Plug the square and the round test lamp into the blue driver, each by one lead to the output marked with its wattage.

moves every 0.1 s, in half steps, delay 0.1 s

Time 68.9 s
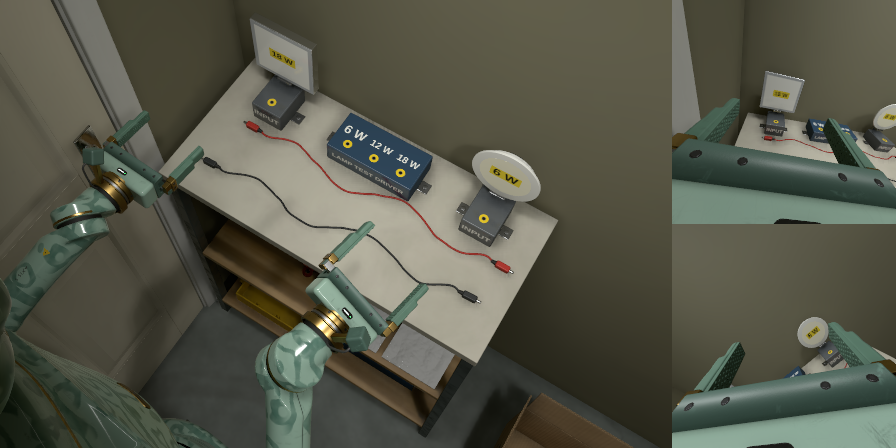C564 R516750358571506570562543434110e473773253 L426765425559506580580499441110e345776328

R473664443427508526500e437512489
R461638444436500525500e446506491
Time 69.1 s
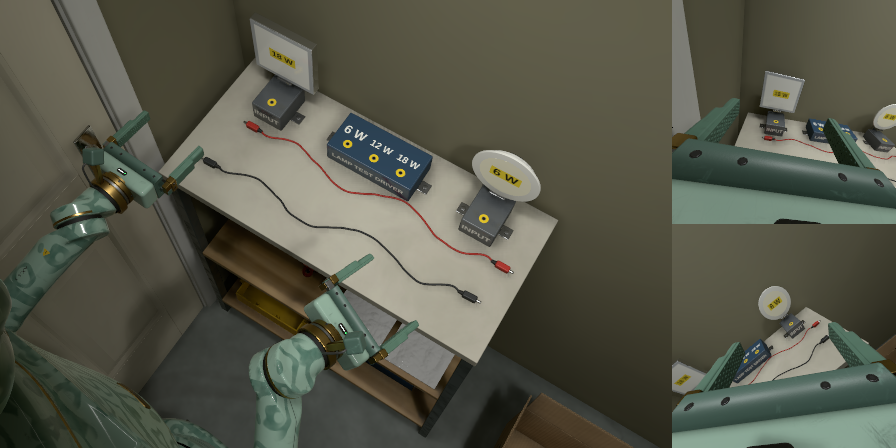C564 R514770351573533561554527420110e465775251 L426765425559506580580499441110e345776328

R459610448445496523500e455504493
R462586456457494519500e464502495
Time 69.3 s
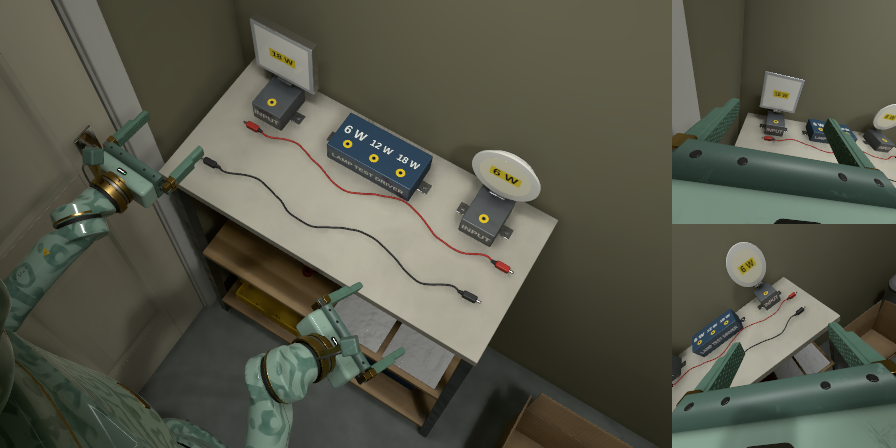C564 R509784345568552551553513416110e459776249 L426765425559506580580499441110e345776328

R469560468468494514500e472502496
R479536478480496510500e483500500
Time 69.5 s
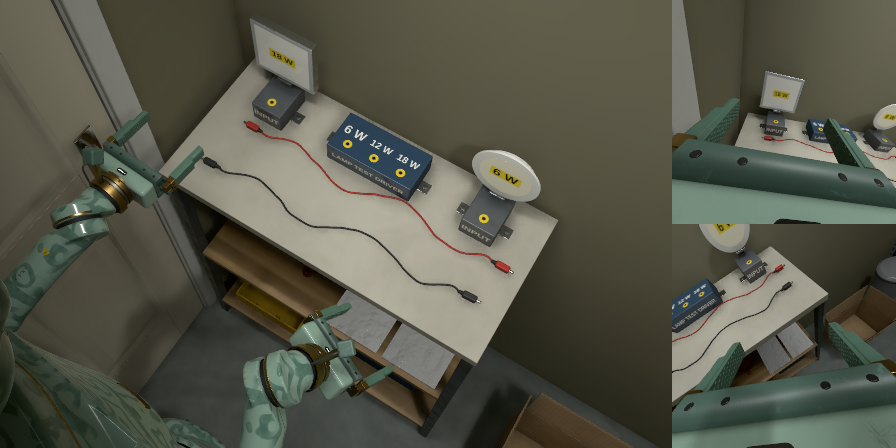C564 R505792341563563545555504416110e455776248 L426765425559506580580499441110e345776328

R488518491491498504500e490500500
R498504497
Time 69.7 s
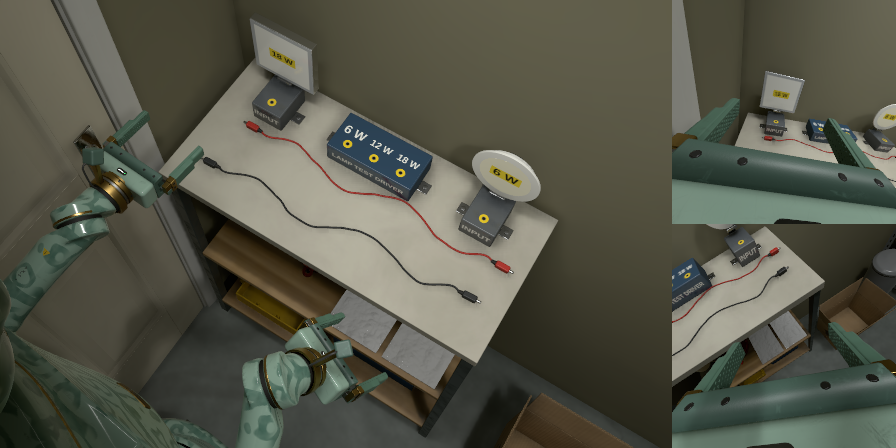C564 R503796339561568541556500417110e453776248 L426765425559506580580499441110e345776328

hold
hold
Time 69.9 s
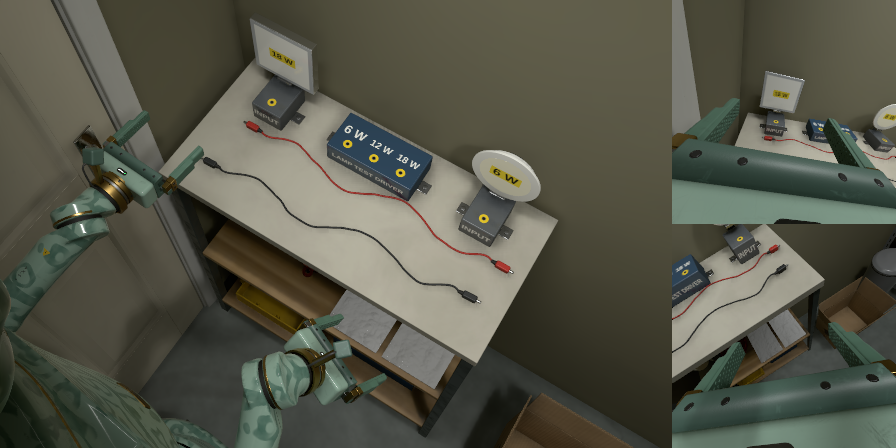C564 R503796339561568541556500417110e453776248 L426765425559506580580499441110e345776328

hold
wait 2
B503499501
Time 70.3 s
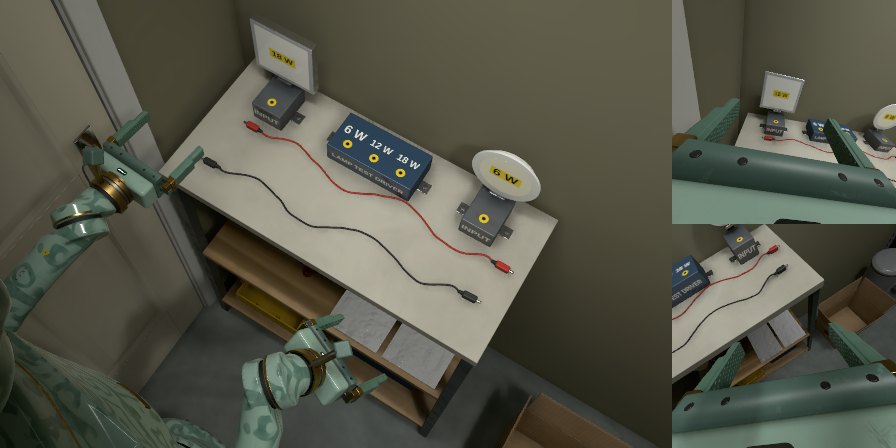C564 R503796339561568541556500417110e453776248 L426765425559506580580499441110e345776328

B507498502
B512497503
